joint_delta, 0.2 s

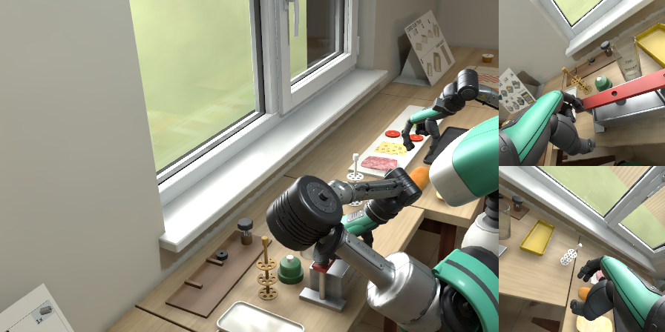R joints 152 87 -106 123 -89 88 -144, 435 -325 233, -2 1 -100, 100 1 -2, 44, tips 15 18 124, 23 76 125, 6 77 125, -10 40 66, -22 39 60. L joints 149 33 -108 137 96 -94 129, 359 87 138, 0 1 -100, -83 -55 0, 38, tips 15 -10 125, 19 -82 126, 6 -43 74, -10 -40 66, -21 -39 60. Torso joints 188. Base. Camera -250 908 897, 66 -59 -46, -69 -72 -6

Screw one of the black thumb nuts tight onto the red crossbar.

R499498499499499499500499t500501500i500499500m500499500r500500500l500500500 L517556474527486501473500t500500500i497500499m500500499l500500500 B500500500
